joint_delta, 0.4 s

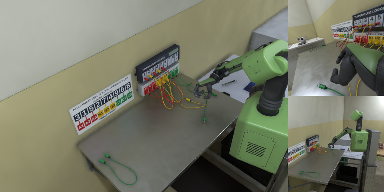R joints -38 95 95 52 112, 387 -320 95, -18 74 -65, 89 40 21, 9, tips 17 29 106, 18 64 108, 6 43 74, -10 40 66. Torso joints 717. Base. Camera 46 694 1030, 45 -62 -65, -85 -53 -8

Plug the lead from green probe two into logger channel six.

R416615457537440499t501500500i500500500m500500499r500500500 T502 B500500500
